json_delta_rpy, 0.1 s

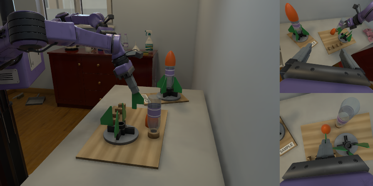R 573 -261 172, 40 -15 -91, -36 -93 -1, 2. L 516 82 310, 41 -68 -61, -81 -58 10, 94. Base. Camera 437 -1103 486, 17 92 -36, 98 -18 0

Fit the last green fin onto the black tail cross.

{"right": {"position": {"x": -6.4, "y": -19.1, "z": -0.6}, "rotation": {"roll": -0.4, "pitch": -0.3, "yaw": 0.1}, "grip": 0.00}}
